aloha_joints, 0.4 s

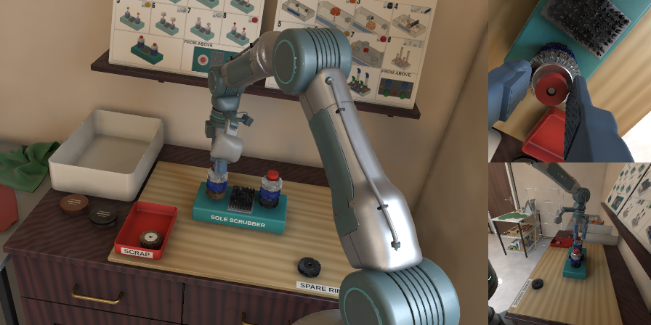R joints -25 48 76 0 59 -80, 624 273 172, -4 -2 -100, -97 -25 5, 37. Torso joints 330. Camera -409 270 855, 84 -5 -54, 1 -99 11
[-0.432, 0.836, 1.327, 0.000, 1.023, -1.393, 0.41, 0.330]

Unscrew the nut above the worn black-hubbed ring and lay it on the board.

[-0.433, 0.841, 1.316, 0.057, 0.998, -0.457, 0.41, 0.329]
